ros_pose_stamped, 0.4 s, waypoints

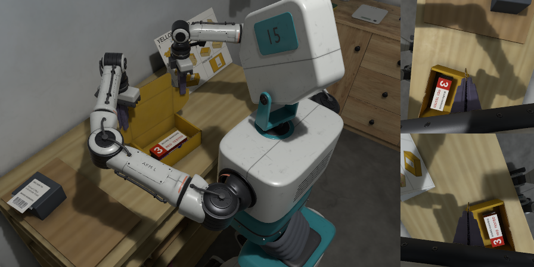R 564 -141 196, 4 -2 -100, -89 45 -5, 2. L 567 144 196, 3 3 -100, 90 44 4, 2. Base. Camera -229 599 1025, 49 -52 -70, -73 -69 0
right_pose: {position: {x: 0.5637, y: -0.1412, z: 0.1959}, orientation: {x: -0.526, y: 0.850, z: -0.020, w: 0.012}}
right_gripper: {position: 0.0022}
left_pose: {position: {x: 0.5666, y: 0.1437, z: 0.1960}, orientation: {x: 0.529, y: 0.848, z: 0.019, w: 0.005}}
left_gripper: {position: 0.0020}
base: {forward: 0.0000, left: 0.0000, turn_left: 0.000}

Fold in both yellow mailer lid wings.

right_pose: {position: {x: 0.5435, y: -0.1185, z: 0.1941}, orientation: {x: -0.167, y: 0.986, z: -0.012, w: 0.001}}
right_gripper: {position: 0.0000}
left_pose: {position: {x: 0.5449, y: 0.1218, z: 0.1944}, orientation: {x: 0.171, y: 0.985, z: 0.014, w: -0.004}}
left_gripper: {position: 0.0000}
